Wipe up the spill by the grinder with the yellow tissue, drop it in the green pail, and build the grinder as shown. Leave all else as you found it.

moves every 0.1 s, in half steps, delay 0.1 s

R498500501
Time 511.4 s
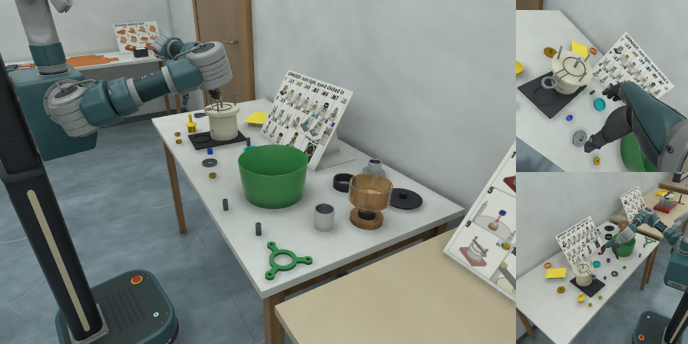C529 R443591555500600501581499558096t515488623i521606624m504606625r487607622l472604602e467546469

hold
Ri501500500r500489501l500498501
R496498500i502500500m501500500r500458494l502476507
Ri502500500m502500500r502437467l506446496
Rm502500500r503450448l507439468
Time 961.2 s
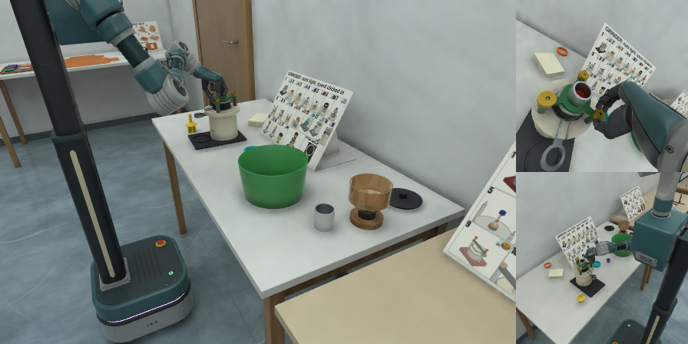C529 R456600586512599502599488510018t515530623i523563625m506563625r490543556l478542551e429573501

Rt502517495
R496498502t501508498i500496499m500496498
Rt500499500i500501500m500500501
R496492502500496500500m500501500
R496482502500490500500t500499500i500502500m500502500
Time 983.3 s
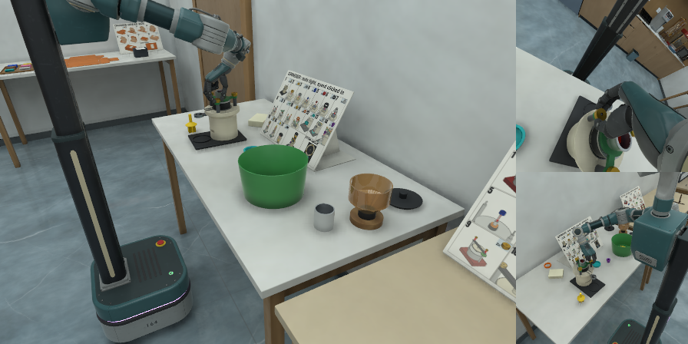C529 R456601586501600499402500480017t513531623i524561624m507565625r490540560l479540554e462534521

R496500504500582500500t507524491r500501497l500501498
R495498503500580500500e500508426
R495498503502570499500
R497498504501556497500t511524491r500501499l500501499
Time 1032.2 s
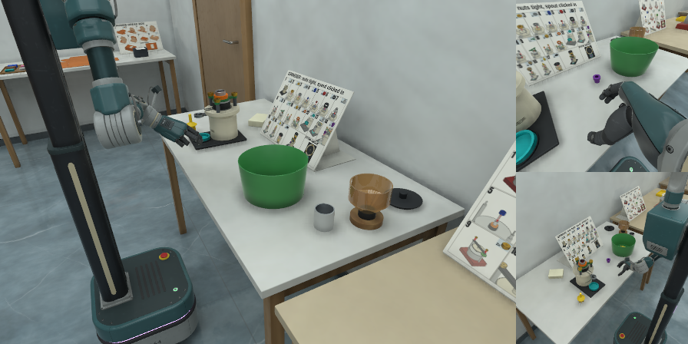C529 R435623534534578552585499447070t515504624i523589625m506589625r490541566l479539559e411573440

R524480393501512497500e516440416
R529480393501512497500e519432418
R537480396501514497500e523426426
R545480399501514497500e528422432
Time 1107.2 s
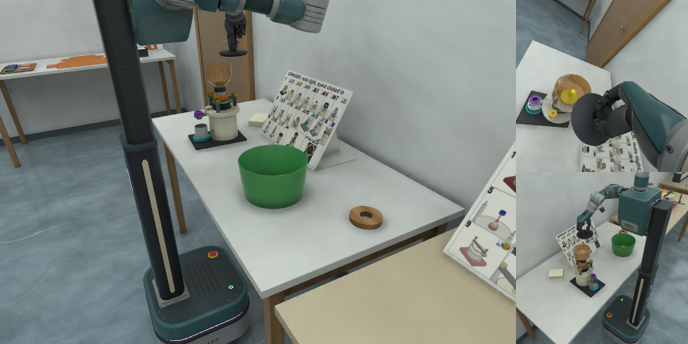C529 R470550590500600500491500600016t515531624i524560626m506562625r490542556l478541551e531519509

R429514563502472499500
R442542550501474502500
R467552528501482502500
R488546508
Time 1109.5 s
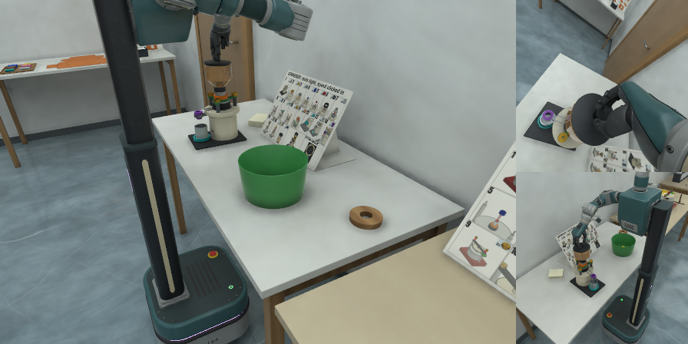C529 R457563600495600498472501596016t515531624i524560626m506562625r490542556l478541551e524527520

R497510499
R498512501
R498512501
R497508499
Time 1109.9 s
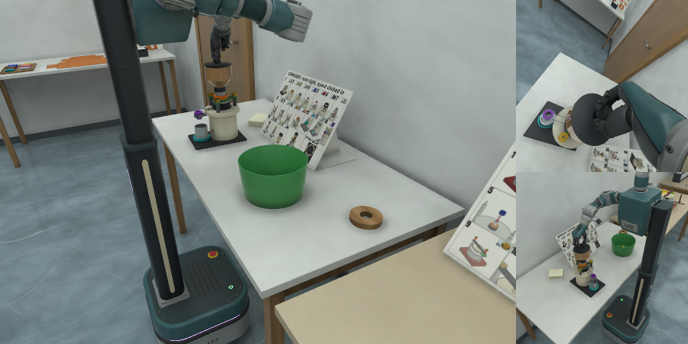C529 R457565600495600497472501596016t515531624i524560626m506562625r490542556l478541551e524529519

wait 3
Rt501507498i499496498m500497499
Rt500501500i500500501m500499500
Rt500499500i500501500m500501500
Rt500499500i500502500m500502500
Rt500498500i500502499m500503500
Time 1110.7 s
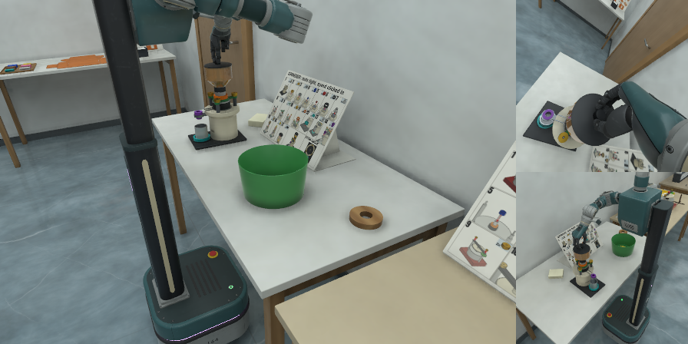C529 R457566600495600498472501596018t514529624i524561626m506563625r490542556l478541551e524529519

R498500501t500497500i500503500m500503500
Rt500495500i500507500m500505500r500499504l500500502
Rt500497500l500499503
Rt501499500r500497504l501498506
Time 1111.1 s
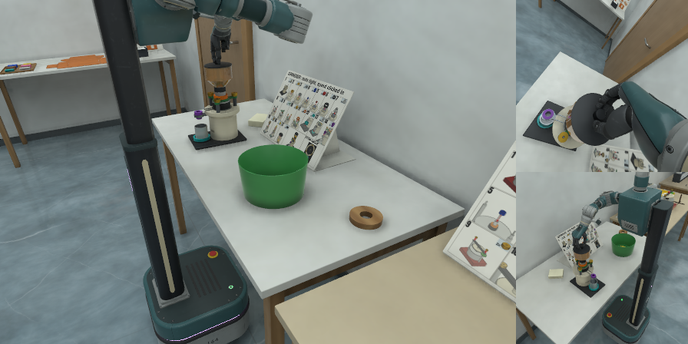C529 R457566600495600497472501596027t514525624i524567626m506568625r490541558l478541552e524529519

Rr500499505
Rt501497500i500503500m500503501l500500503
Rt500497500r500501503l500500502
Rr500500502l500500502
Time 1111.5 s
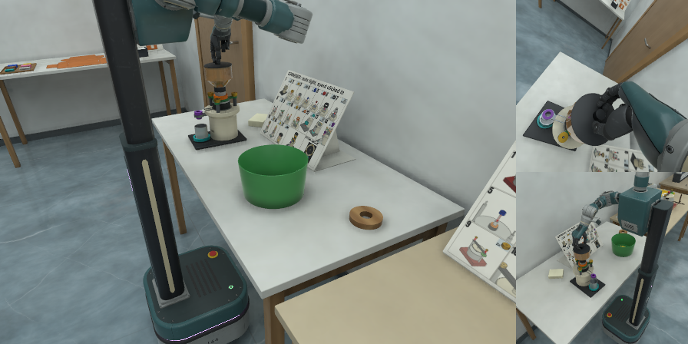C529 R457566600495600498472501596032t515523624i524571626m506571625r490540564l478540557e524529519

Rm500501500r500500502
R497498499
R497494499
R497482499
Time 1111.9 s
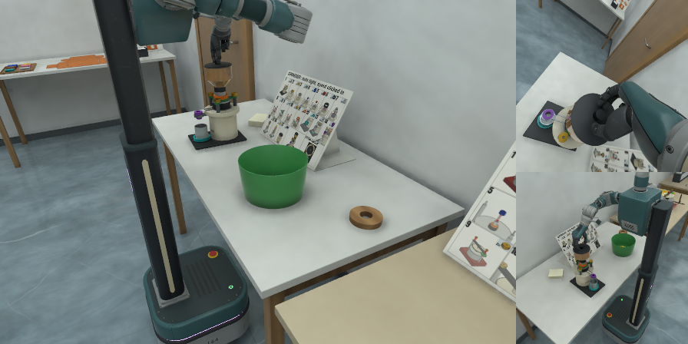C529 R457565600495600498472501596035t515522624i524572626m506572626r490540566l478539559e524529519

R497466499
R498446501t500495500i500505500m500505500
R498426501t500489500i500511500m500511500
R496408502t500484500i500515500m500515500e507442519
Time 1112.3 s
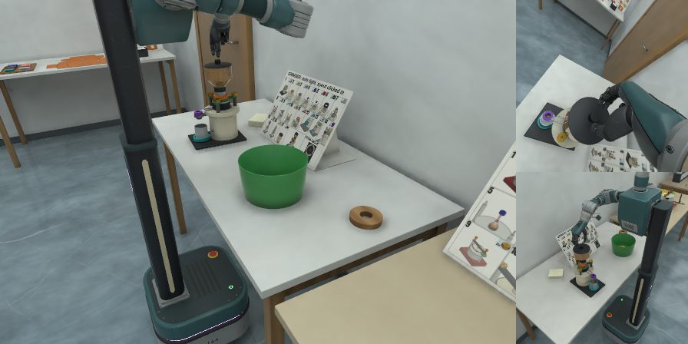C529 R457554600495600498472501596045t515517624i524577626m506577626r490540566l478539559e525523521

R496398502t500487500i500512500m500512500e507434519
R496394497
R497396490
R497416468
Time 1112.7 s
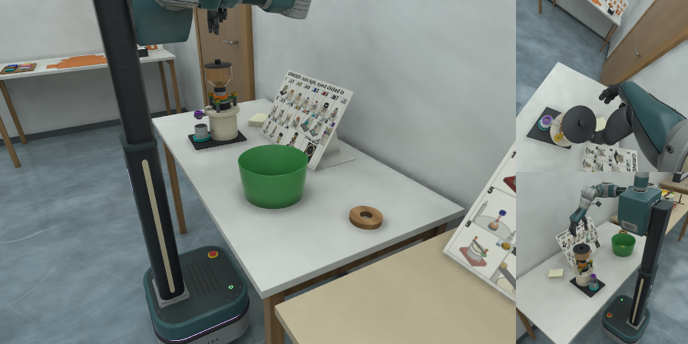C529 R457533600495600498472501596069t515504624i524589626m506589626r490540566l478539559e526509525

R497452432
R496480403
R495496393
R493502398
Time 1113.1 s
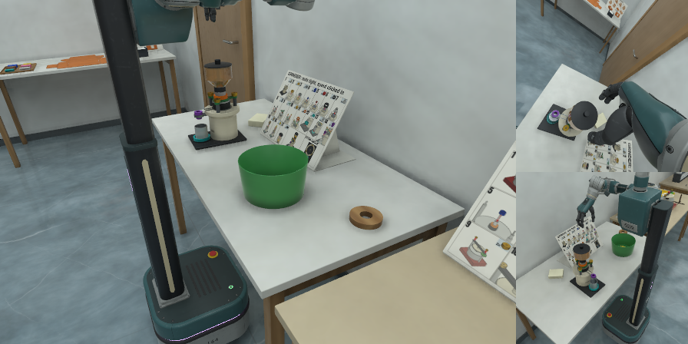C529 R457526582495600498472500596070t515504624i524589626m506589626r490540566l478539559e531506516

R492504405
R493504420498500501500
R494504440
R494502465
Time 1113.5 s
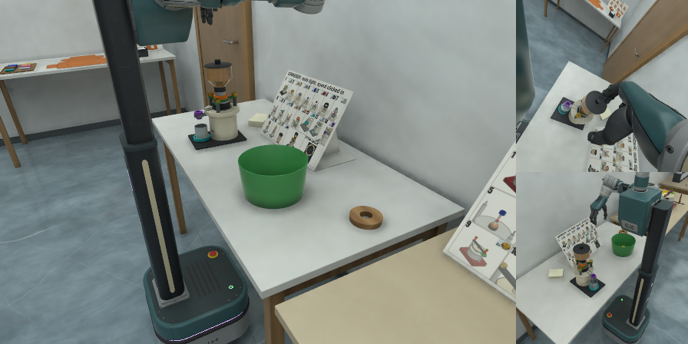C529 R456527565495600498472500596070t515504624i524589626m506589626r490540566l478539559e534507506

R495502487
hold
R496500502
hold
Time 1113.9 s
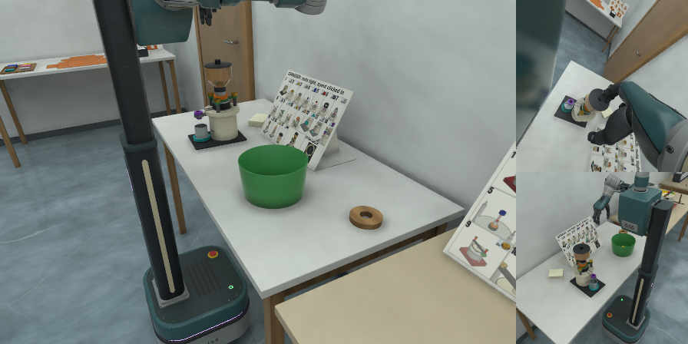C529 R456527563495600498472501596070t515504624i524589626m506589626r490540566l478539559e535507505

hold
hold
R496500502
hold
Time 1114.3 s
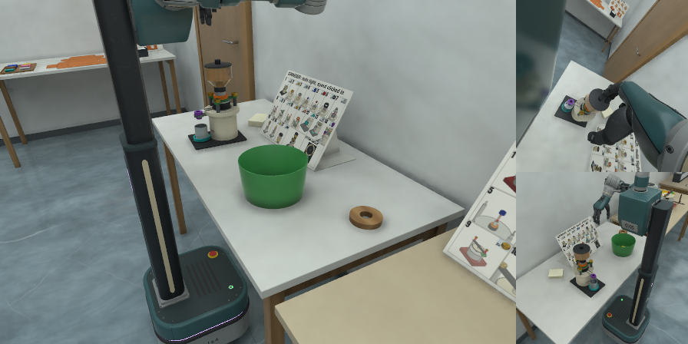C529 R456527563495600498472501596070t515504624i524589626m506589626r490540566l478539559e535507505

hold
R496500502
hold
hold
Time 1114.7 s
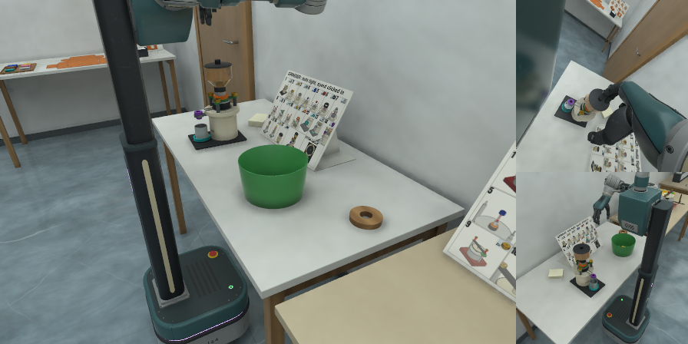C529 R456527563495600498472501596070t515504624i524589626m506589626r490540566l478539559e535507505

done
